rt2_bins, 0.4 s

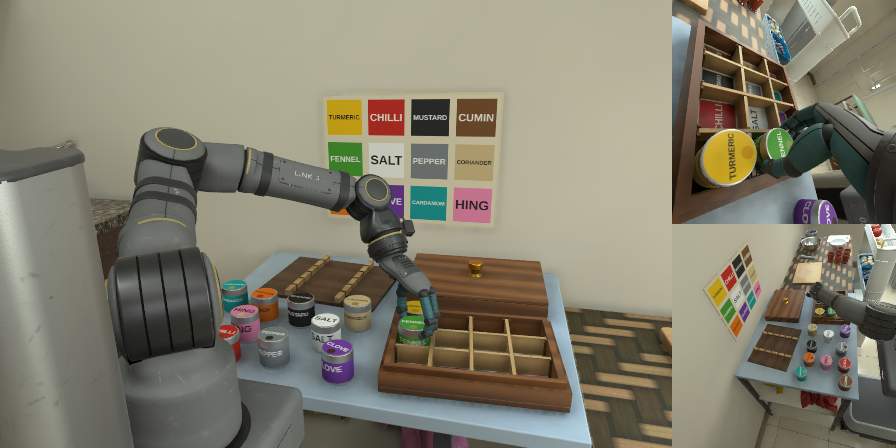R 397 -206 63, 0 -1 -100, -65 -76 1, 43, tips 13 11 105, 18 66 105, 3 67 105. Base. Camera -365 -323 478, 91 29 -30, 29 -95 -3

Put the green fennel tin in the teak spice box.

0 128 128 127 128 128 128 111 127 116 130 128 137 129 128 133 129 128 128 128
